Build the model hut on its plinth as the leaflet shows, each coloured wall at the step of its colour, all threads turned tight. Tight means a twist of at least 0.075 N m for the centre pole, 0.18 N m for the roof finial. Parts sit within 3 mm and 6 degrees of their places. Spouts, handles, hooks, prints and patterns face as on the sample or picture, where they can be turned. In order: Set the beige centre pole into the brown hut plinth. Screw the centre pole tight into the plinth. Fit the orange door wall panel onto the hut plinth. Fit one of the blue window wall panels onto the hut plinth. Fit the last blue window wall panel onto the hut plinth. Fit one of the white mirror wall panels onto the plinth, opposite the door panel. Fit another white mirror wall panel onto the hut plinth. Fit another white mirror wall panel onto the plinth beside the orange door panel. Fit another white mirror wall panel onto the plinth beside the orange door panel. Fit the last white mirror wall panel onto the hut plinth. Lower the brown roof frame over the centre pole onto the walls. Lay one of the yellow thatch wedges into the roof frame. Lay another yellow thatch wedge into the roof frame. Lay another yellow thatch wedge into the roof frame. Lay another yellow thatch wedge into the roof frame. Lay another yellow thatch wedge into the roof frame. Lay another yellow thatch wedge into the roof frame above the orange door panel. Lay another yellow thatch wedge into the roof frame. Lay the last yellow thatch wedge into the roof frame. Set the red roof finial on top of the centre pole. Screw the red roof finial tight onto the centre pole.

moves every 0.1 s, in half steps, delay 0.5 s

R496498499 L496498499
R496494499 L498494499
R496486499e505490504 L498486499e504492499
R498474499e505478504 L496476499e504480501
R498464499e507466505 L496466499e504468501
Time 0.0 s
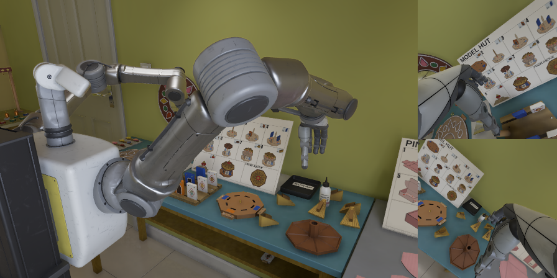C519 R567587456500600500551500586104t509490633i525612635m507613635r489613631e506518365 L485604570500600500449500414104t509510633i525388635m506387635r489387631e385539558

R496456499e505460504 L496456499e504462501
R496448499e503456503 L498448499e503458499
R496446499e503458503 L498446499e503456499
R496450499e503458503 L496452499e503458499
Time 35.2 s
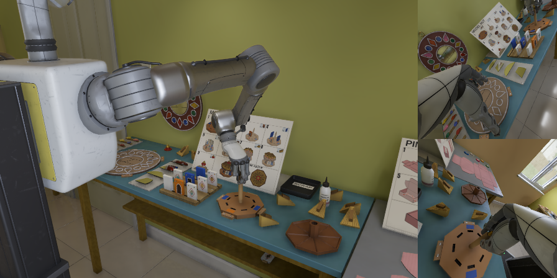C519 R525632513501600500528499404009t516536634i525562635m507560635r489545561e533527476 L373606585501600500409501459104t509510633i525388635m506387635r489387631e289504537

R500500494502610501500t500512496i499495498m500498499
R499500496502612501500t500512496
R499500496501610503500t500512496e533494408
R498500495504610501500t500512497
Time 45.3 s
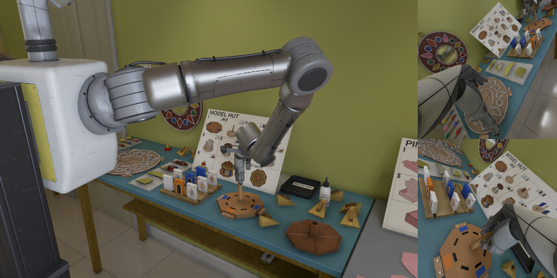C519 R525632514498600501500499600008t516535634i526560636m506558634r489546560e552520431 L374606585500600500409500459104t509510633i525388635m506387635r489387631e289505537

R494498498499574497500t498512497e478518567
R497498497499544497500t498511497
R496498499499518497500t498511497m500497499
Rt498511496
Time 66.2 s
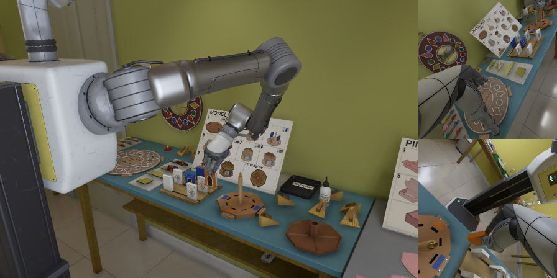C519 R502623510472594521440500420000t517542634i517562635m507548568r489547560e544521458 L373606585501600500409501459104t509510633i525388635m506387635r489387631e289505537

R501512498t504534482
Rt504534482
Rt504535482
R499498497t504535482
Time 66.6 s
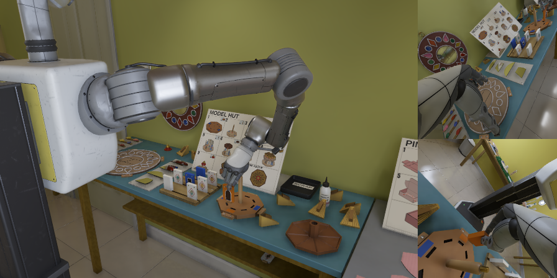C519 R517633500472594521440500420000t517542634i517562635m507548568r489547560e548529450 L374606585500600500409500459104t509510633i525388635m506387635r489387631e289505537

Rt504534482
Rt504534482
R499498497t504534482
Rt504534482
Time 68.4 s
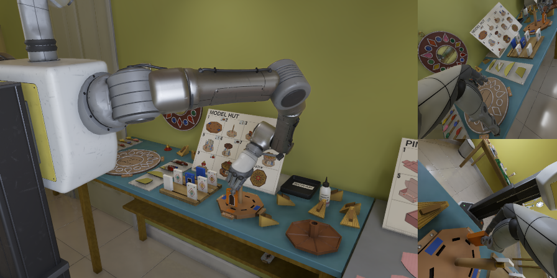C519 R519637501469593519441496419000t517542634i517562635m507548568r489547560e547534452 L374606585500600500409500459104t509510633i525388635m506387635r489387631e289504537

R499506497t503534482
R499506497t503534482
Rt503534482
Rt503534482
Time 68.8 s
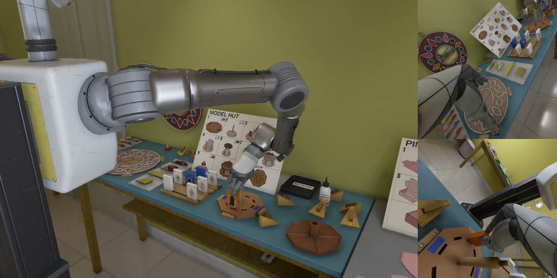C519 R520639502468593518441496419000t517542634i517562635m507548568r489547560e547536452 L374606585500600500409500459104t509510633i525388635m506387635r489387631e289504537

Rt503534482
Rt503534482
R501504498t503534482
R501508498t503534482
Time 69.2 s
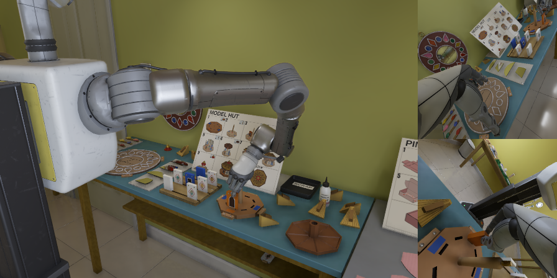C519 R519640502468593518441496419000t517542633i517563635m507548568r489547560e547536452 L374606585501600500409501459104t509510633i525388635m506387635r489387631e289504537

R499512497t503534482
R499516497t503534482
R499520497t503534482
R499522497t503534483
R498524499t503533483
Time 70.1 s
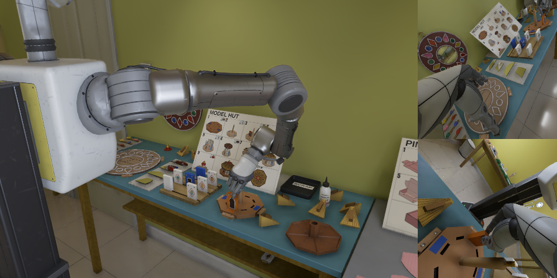C519 R519642501468593518441496419000t517543633i517563635m507548568r489547560e547538453 L373606585501600500409501459104t509510633i525388635m506387635r489387631e289504537

R499518497t504534482
R499512496t504534482
R499510497t504534482 L503498499
R499508497t504534482
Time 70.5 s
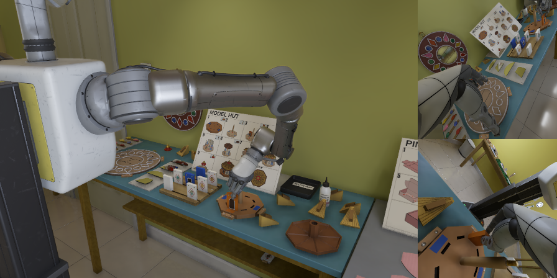C519 R519642502468593518441496419000t517543633i517563635m507548568r489547560e546539453 L373606584501600500409501459104t509510633i525388635m506387635r489387631e289504538

Rt504534482
Rt504534482
Rt504534482
Rt504534482
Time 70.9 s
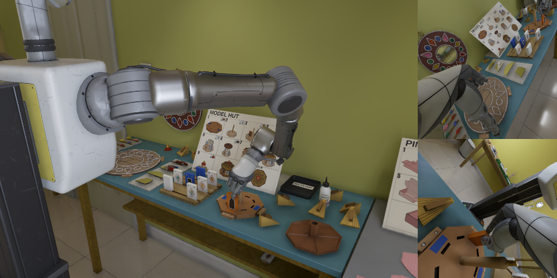C519 R519642502468593518441496419000t517543633i517563635m507548568r489547560e546539453 L373606585500600500409500459104t509510633i525388635m506387635r489387631e289504538

Rt503527488i505473488
Rt501509497i502490497
Rt500499500i499500500
Ri499500500
Ri500500499
Rt500500499i500500499
Rt500498500i500502500
Rt499492500i500506500m500499503r500499503
Rt498490501i499507501m500497505r500497507
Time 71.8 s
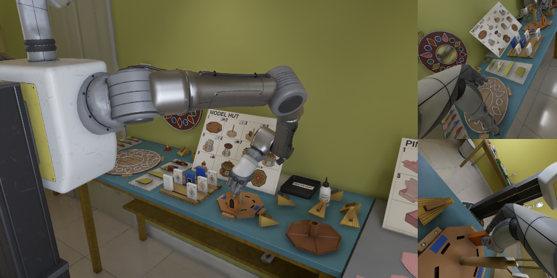C519 R519642502468593518441496419000t517541633i517564635m507548568r489547560e546538453 L373606585500600500409500459104t509510633i525388635m506387635r489387631e289504538

Rt499493501i500504501m500499507r500497507
Ri500500501r500498506
Ri500498500m500500503r500499504
Rm500500502r500500503
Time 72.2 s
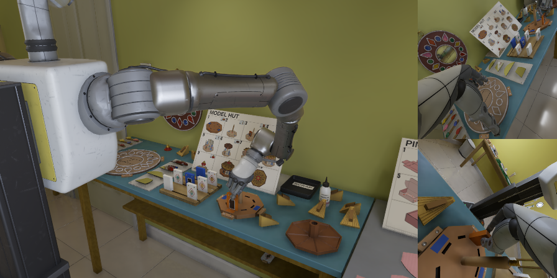C519 R519643502468593518441496419001t517540633i517566635m507548568r489547560e546539453 L374606585500600500409500459104t509510633i525388635m506387635r489387631e289504537

Rm500500502
R499496497m500500502
R499482497m500500502
R501466498m500500502
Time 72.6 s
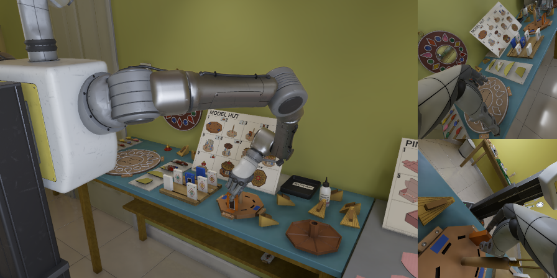C519 R519643502468593518441496419013t515531634i517572636m507547575r489544568e546539453 L374606585500600500409500459104t509510633i525388635m506387635r489387631e289504537

R501446498m500501502
R498432499e506454489
R492424505e502450494
R483426517e496454505
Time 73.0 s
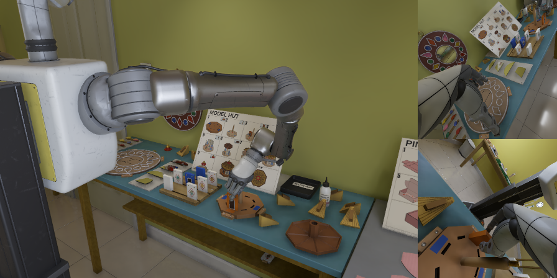C519 R519643502468593518441496419012t515531634i517571636m507546577r489544571e546539453 L374606585500600500409500459104t509510633i525388635m506387635r489387631e289504537

R461458543500500500500
R438496565
R429518579501502498500
R427524578
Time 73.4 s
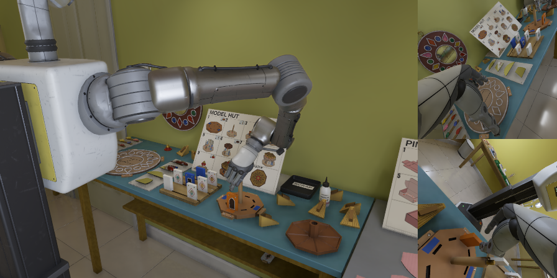C519 R519630502468593519441496419012t515531634i517571636m507547580r489544571e548531450 L374606585500600500409500459104t509510633i525388635m506387635r489387631e289504537

R428524576503502499500
R429524572e451532572
R431524573503500497500
R431524575
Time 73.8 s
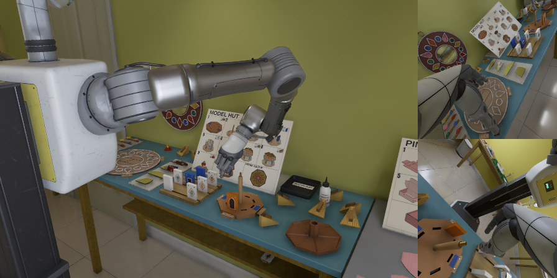C519 R509624513469593518441496419012t515531634i517571636m507547580r489544571e545526456 L373606585500600500409500459104t509510633i525388635m506387635r489387631e289504537

R436524571503502497500
R443522563
R459516543
R473510527
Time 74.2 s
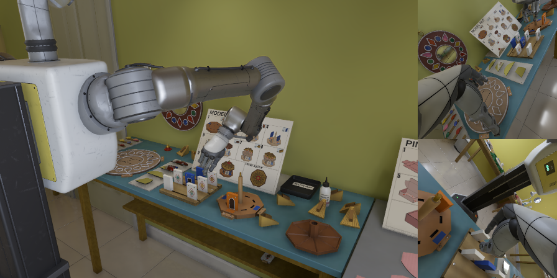C519 R494630530470593519440497420012t515531634i517571636m507547580r489544571e536533472 L374606585500600500409500459104t509510633i525388635m506387635r489387631e289504537

R488504510
R497500501
hold
hold
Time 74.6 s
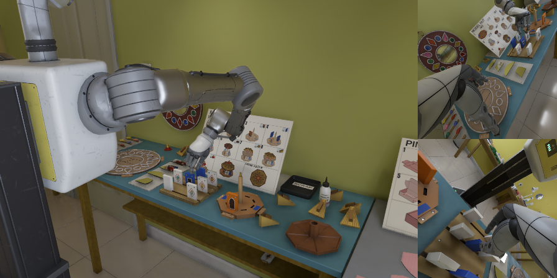C519 R480635544472594520440499420012t515531634i517571636m507547580r489544571e523541486 L373606585500600500409500459104t509510633i525388635m506387635r489387631e289504537

hold
hold
hold
R501498496
hold
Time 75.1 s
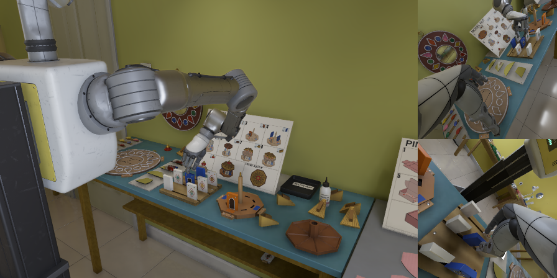C519 R478636547472594520440499420012t515531634i517571636m507547580r489544571e520544489 L373606585500600500409500459104t509510633i525388635m506387635r489387631e289504537

R501498496
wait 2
R499512496503500499500
R499524496503498499500
R499526496
R499522496
R501512496
hold
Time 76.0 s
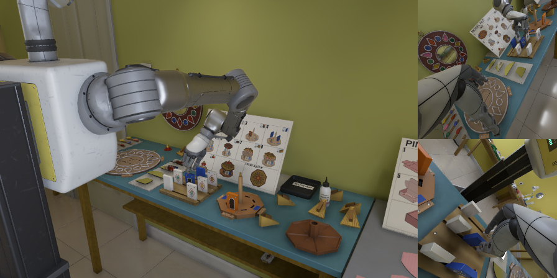C519 R478636547472594521440500420012t515531634i517571636m507547580r489544571e520544488 L373606585500600500409500459104t509510633i525388635m506387635r489387631e289504537

hold
hold
Rt500503500i500496500
Rt501504500i500494500
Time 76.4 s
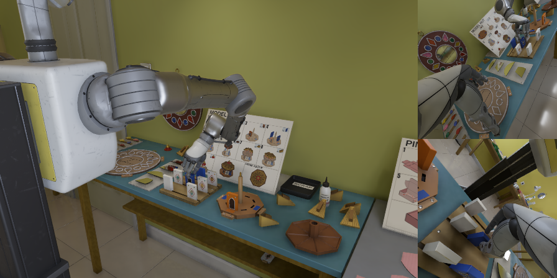C519 R478642547472594521441500420012t515531634i517571636m507547580r489544571e519547489 L373606585500600500409500459104t509510633i525388635m506387635r489387631e289504537

Rt501504500i501494500
Rt501504500i501494500
Rt501504500i501494500
Ri500494500
Rt500499500i500498499
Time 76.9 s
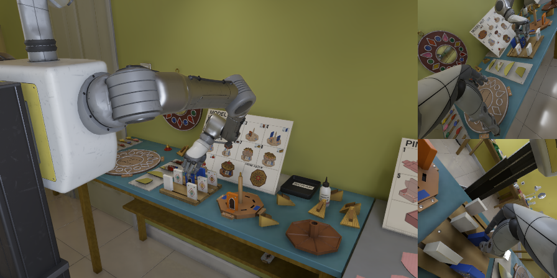C519 R478642547472594521441500420011t515531634i517570636m507547580r489544571e519548489 L373606585500600500409500459104t509510633i525388635m506387635r489387631e289504537

Rt501514496i502485494m500500499r500500499
Rt503529488i505473486m500500496r500500497
Rt505538481i508465480
Rt504537482m500500497r500500497
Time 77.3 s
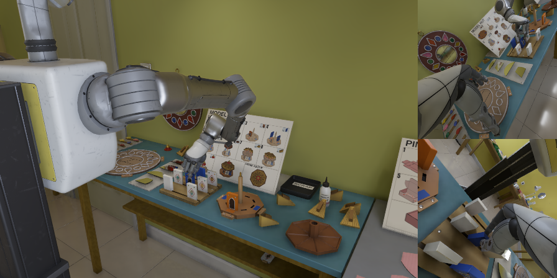C519 R478642547472594521441500420002t516537634i518562636m507547580r489544571e519548489 L373606585500600500409500459104t509510633i525388635m506387635r489387631e289504537

Rt504536482i507465480m500500497r500500497
Rt504536482m500500497r500500497
Rt504536482m500500497r500501497
R499490497t504536482m500500497r500501497
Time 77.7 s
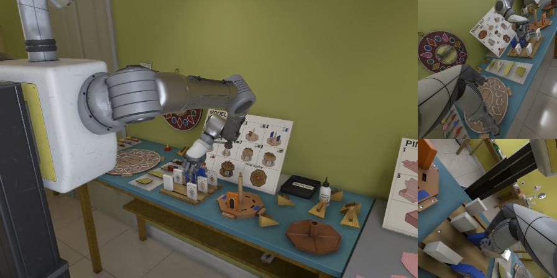C519 R478642547472594521441500420000t517538634i518559635m507547577r489544569e519548489 L373606585500600500409500459104t509510633i525388635m506387635r489387631e289504537

R499474497t504536482m500500497r500501497
R501456498t504536482i507464479m500500497r500501497
R501438496t504536482m500501497e509452499
R505426491500506500500t504536482r500501499
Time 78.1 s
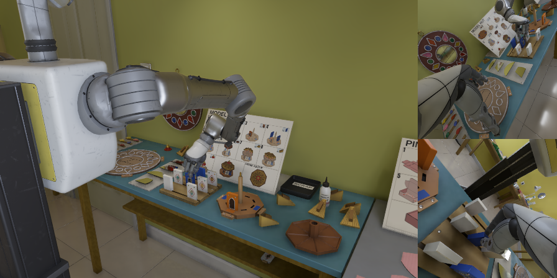C519 R478642547472594521441500420000t517539634i518559635m507547573r489544565e519548489 L373606585500600500409500459104t509510633i525388635m506387635r489387631e289504537

R514418486500518500500t504536482i507464479r500501499
R525432477500534500500t504536482
R538462465499552502500t504536482
R545486457499562502500t504536482
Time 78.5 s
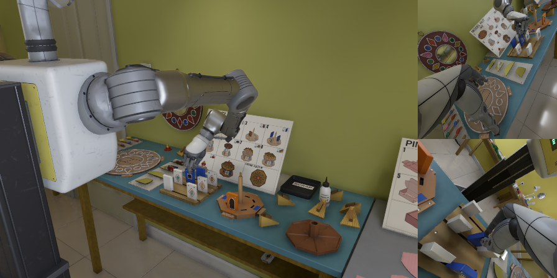C519 R478635547472594521440501420000t517539634i518559635m507547570r489545561e520544488 L373606585500600500409500459104t509510633i525388635m506387635r489387631e289504537

R548496456499566502500t504536482
R547500457499568502500t504536482
R547502457501566503500t504536482
R547506459502566501500t504536482e539488416
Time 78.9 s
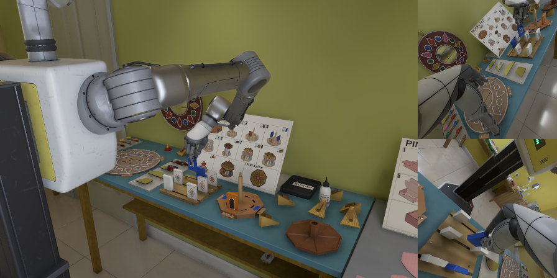C519 R482621544478594526427501432000t517539634i518559635m507548568r489546560e528530482 L373606585500600500409500459104t509510633i525388635m506387635r489387631e289504537

R545512459500566500500t504536482
R545522459500566500500t504536482
R547532459502566501500t504536482
R545542463502562501500t504536482
